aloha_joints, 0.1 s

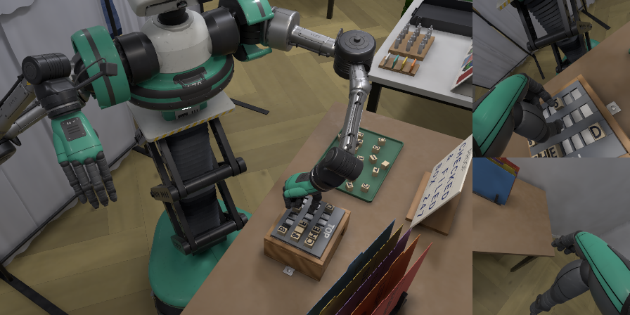R joints 24 71 23 139 80 -106 41, 352 -302 366, 0 0 -100, 100 0 0, 96, tips 15 -12 123, 21 106 124, 4 106 125, -13 107 122, -28 104 102. L joints 92 35 -98 82 118 -87 -107, 453 121 116, 9 5 -99, 87 49 10, 15, tips 15 -26 124, 15 -67 125, 7 -44 70, -10 -40 63, -22 -39 59. Torso joints 268. Base. Camera 983 -316 954, -64 31 -70, 48 88 -5
[1.597, 0.618, -1.716, 1.437, 2.064, -1.519, -1.872, 0.15, 0.015, -0.026, 0.124, 0.015, -0.067, 0.125, 0.007, -0.044, 0.070, -0.010, -0.040, 0.063, -0.022, -0.039, 0.059, 0.417, 1.238, 0.409, 2.427, 1.401, -1.846, 0.713, 1.00, 0.015, -0.012, 0.123, 0.021, 0.106, 0.124, 0.004, 0.106, 0.125, -0.013, 0.107, 0.122, -0.028, 0.104, 0.102, 0.268, 0.000, 0.000, 0.000]

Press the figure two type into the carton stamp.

[1.580, 0.608, -1.719, 1.417, 2.053, -1.509, -1.885, 0.16, 0.015, -0.026, 0.124, 0.015, -0.068, 0.126, 0.007, -0.044, 0.072, -0.010, -0.040, 0.065, -0.022, -0.039, 0.060, 0.422, 1.247, 0.396, 2.421, 1.401, -1.836, 0.715, 1.00, 0.015, -0.012, 0.123, 0.021, 0.106, 0.124, 0.004, 0.106, 0.125, -0.013, 0.107, 0.122, -0.028, 0.104, 0.102, 0.268, 0.000, 0.000, 0.000]
